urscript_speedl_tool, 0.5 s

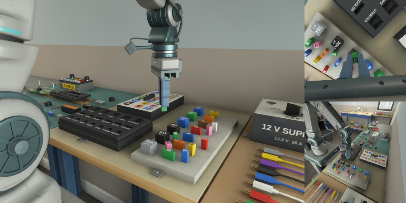R 32 164 549, 1 100 0, -21 0 98, 11. Base. Camera 275, 0 29 96, 100 0 0

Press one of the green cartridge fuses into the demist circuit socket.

speedl(in_tool([0.195, -0.027, 0.032, -0.01, 0.00, 1.09]), a=5)
rq_move(255)
set_base([0.000, 0.000, 0.000])
